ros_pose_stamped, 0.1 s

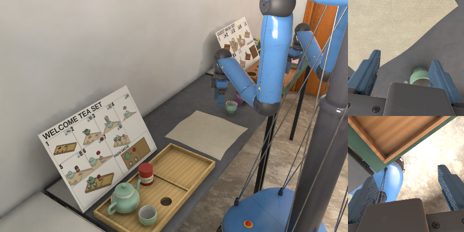R 401 -361 121, 4 -2 -100, 0 -100 2, 94. L 354 197 99, 0 1 -100, 89 -46 -1, 76. Base. Camera -683 1070 863, 72 -44 -54, -51 -86 1
right_pose: {position: {x: 0.4010, y: -0.3608, z: 0.1209}, orientation: {x: 1.000, y: 0.000, z: 0.020, w: 0.010}}
right_gripper: {position: 0.0940}
left_pose: {position: {x: 0.3541, y: 0.1965, z: 0.0993}, orientation: {x: -0.856, y: -0.517, z: -0.003, w: 0.005}}
left_gripper: {position: 0.0756}
base: {forward: 0.0000, left: 0.0000, turn_left: 0.000}

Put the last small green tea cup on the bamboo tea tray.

right_pose: {position: {x: 0.4011, y: -0.3609, z: 0.1208}, orientation: {x: 1.000, y: 0.000, z: 0.020, w: 0.010}}
left_pose: {position: {x: 0.3598, y: 0.1450, z: 0.0952}, orientation: {x: -0.855, y: -0.519, z: -0.001, w: 0.002}}
base: {forward: 0.0000, left: -0.0002, turn_left: 0.000}
